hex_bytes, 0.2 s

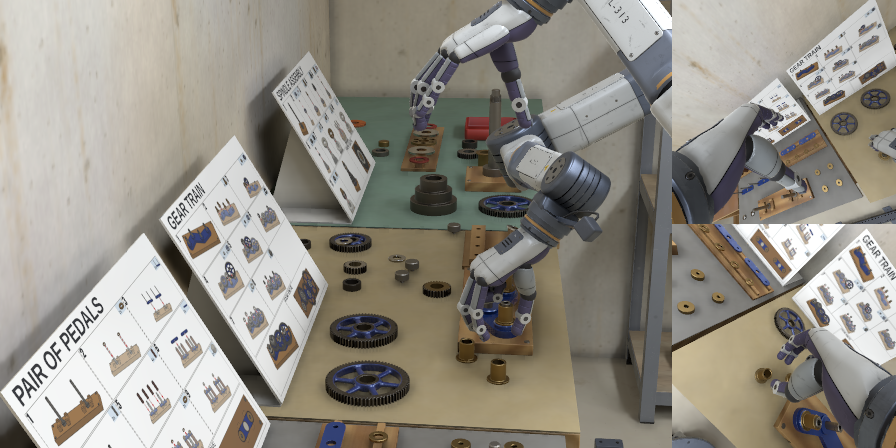R 213 648 1400, 0 100 1, -99 0 -16, 33, tips 15 23 125, 23 71 125, 6 71 125, -10 40 66, -22 39 60. L 151 310 1243, 0 100 0, 99 0 -14, 96, tips 15 12 123, 21 -106 124, 4 -106 125, -13 -107 122, -28 -104 102. Base. Camera 727, -1 33 94, 100 2 0

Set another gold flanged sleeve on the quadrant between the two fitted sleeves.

81280382F800800800A85800800800800800800800800800800800800800800800800800800800800800000800800800800800800800800800800800800800800800800800800
